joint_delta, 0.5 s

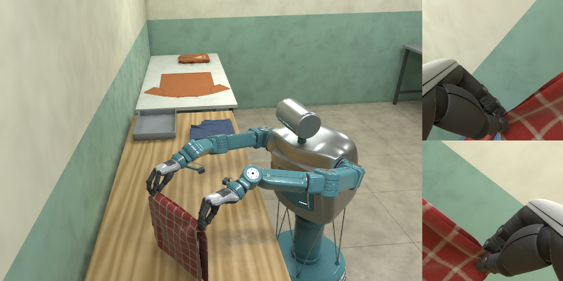R joints 117 11 -65 46 35 -49 39, 868 -126 266, 61 3 -79, 79 3 62, 0, tips 15 38 126, 21 51 126, 4 51 125. L joints 133 14 -102 51 53 -46 60, 855 142 281, 61 3 -79, -79 -3 -61, 0, tips 15 -38 125, 20 -52 126, 4 -50 125. Torso joints 108. Base. Camera 1362 815 1018, -56 -69 -46, -77 64 -2

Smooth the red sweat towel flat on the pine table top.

R500500500501500500500500t502522492i499487495m500494497 Lt502480493i500512495m501504497 B500500500
